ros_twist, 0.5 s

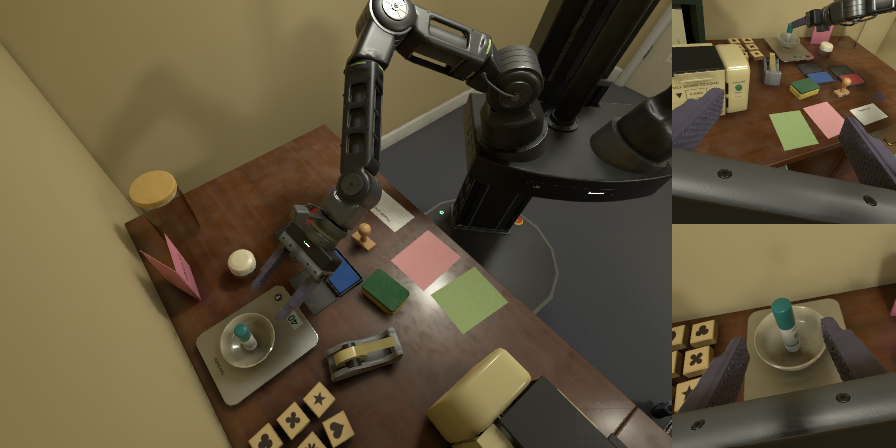R 564 -637 152, 63 -55 -55, -66 -75 0, 70. L 433 75 322, 24 -90 -37, -97 -24 -3, 110. Camera 804 -468 774, -56 -10 -82, -15 99 -2

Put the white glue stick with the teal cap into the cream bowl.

right_twist: {linear: {x: -0.001, y: 0.002, z: 0.004}, angular: {x: 0.00, y: 0.00, z: 0.00}}
right_gripper: {position: 0.070}
left_twist: {linear: {x: 0.000, y: -0.001, z: 0.000}, angular: {x: 0.00, y: 0.00, z: 0.00}}
left_gripper: {position: 0.110}
